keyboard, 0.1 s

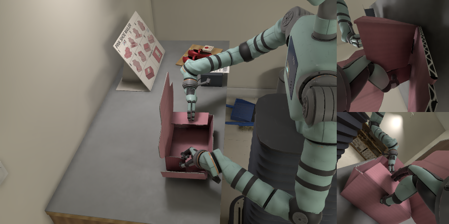R 29 842 966, -5 92 -38, -12 -39 -91, 59, tips 12 4 104, 18 75 105, 3 75 106. L -33 891 758, -80 60 8, -10 0 -100, 0, tips 13 -30 91, 18 -42 91, 5 -39 51. Base. Camera 937, -5 64 76, 100 8 0

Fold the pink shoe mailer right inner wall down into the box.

R> x2 middle -1 -1 -1 L> a1 w1
